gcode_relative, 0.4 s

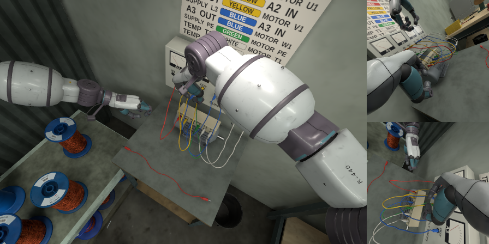R 745 30 361, 15 -35 -92, 32 90 -29, 7, tips 24 38 133, 27 78 135, 8 54 93. L 678 231 169, 28 -35 -89, -50 74 -45, 7, tips 24 -39 133, 26 -78 135, 9 -54 93. Base. Camera 336 -116 879, 49 20 -85, 49 -87 8

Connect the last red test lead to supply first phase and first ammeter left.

T1 G91 G1 X-33.5 Y-89.5 Z-6.7 A4.7 B-0.4 C-12.6 S7.2
T2 G91 G1 X-30.9 Y34.3 Z-19.7 A3.9 B6.1 C15.0 S7.3
